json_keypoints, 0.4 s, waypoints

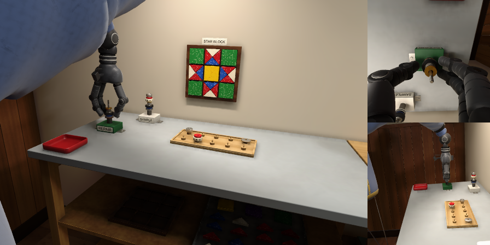R 622 330 76, -2 3 -100, -32 95 3, 38, tips 0 -31 176, 15 29 178, -15 29 178. Camera 105 -457 331, 74 60 -31, 64 -77 3
{"arm": {"points": [624.4, 327.1, 196.1, 631.7, 303.0, 75.2, 612.8, 357.9, 77.1], "thumb": [0.0, -31.4, 176.4], "index": [15.2, 29.2, 178.0], "middle": [-15.2, 29.3, 178.1]}}

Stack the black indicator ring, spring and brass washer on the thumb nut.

{"arm": {"points": [624.5, 327.2, 196.1, 629.5, 309.3, 75.4, 615.0, 351.7, 76.9], "thumb": [0.0, -23.9, 176.4], "index": [15.2, 22.1, 178.0], "middle": [-15.2, 22.3, 178.1]}}
